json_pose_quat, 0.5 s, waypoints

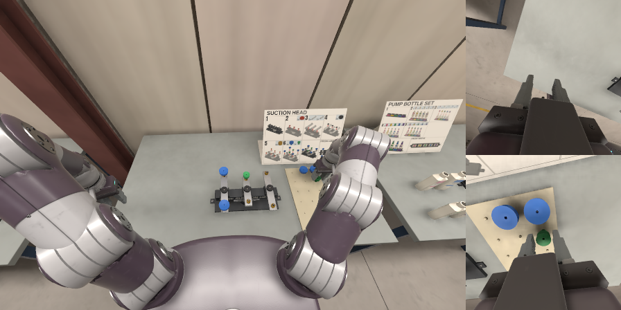R 447 -459 43, -1 1 -100, 0 -100 -1, 38. L 297 413 189, -1 0 -100, 30 -96 0, 40. Base. Camera 18 -4 784, 63 -3 -78, -5 -100 0
{"right": {"position": [0.447, -0.459, 0.043], "rotation": [0.006, -1.000, 0.002, 0.005], "gripper": 0.038}, "left": {"position": [0.297, 0.413, 0.189], "rotation": [0.000, 0.989, 0.149, -0.003], "gripper": 0.040}, "base": [0.000, 0.000, 0.000]}

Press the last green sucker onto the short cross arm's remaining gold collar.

{"right": {"position": [0.447, -0.459, 0.030], "rotation": [0.001, -1.000, -0.001, 0.004]}, "left": {"rotation": [0.001, 0.989, 0.147, -0.005]}, "base": [-0.001, 0.000, 0.000]}
